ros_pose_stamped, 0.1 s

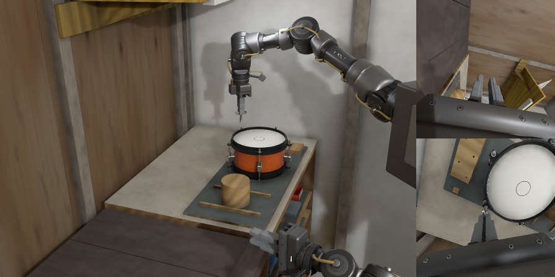R 314 -791 208, 0 1 -100, 7 100 1, 4. L 618 -36 190, 51 -86 -2, 1 -1 100, 14. Camera 1016 765 821, -31 -87 -39, -94 35 -3
right_pose: {position: {x: 0.3142, y: -0.7914, z: 0.2084}, orientation: {x: -0.037, y: -0.999, z: -0.003, w: 0.002}}
right_gripper: {position: 0.0037}
left_pose: {position: {x: 0.6179, y: -0.0359, z: 0.1896}, orientation: {x: 0.688, y: 0.187, z: 0.184, w: 0.677}}
left_gripper: {position: 0.0136}

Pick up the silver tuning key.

right_pose: {position: {x: 0.3145, y: -0.7914, z: 0.2049}, orientation: {x: -0.037, y: -0.999, z: -0.002, w: 0.002}}
right_gripper: {position: 0.0003}
left_pose: {position: {x: 0.6181, y: -0.0356, z: 0.1894}, orientation: {x: 0.688, y: 0.188, z: 0.183, w: 0.677}}
